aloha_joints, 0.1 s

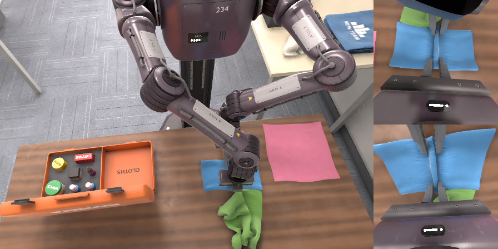R joints 87 -10 -125 56 -59 18 -14, 509 49 15, -5 1 -100, 10 100 0, 11. L joints 87 16 -131 113 -47 -54 -7, 420 56 17, 58 -6 -81, -10 -100 0, 17. Torso joints 763. Base. Camera 770 -135 939, -50 5 -86, 12 99 -2
[1.517, 0.283, -2.287, 1.972, -0.823, -0.935, -0.118, 0.15, 1.511, -0.170, -2.181, 0.976, -1.031, 0.313, -0.236, 0.10, 0.763, 0.000, 0.000, 0.000]

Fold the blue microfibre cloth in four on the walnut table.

[1.517, 0.284, -2.290, 1.967, -0.817, -0.922, -0.125, 0.09, 1.505, -0.172, -2.185, 0.970, -1.029, 0.315, -0.238, 0.08, 0.763, 0.000, 0.000, 0.000]
